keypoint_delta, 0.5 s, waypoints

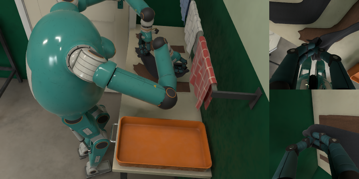R 291 823 949, 61 77 16, -79 61 8, 0, tips 0 -9 146, 12 3 146, -12 5 147. L 93 820 1084, 1 100 -1, 48 -1 -88, 0, tips 0 7 146, 12 -6 146, -12 -7 147. Base. Camera 1760, 3 72 69, 100 -4 0

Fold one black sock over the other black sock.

R500500500t500524486i500482490m500481489 L500500500501500498496500506t500476486i500517492m500519490 B534577505
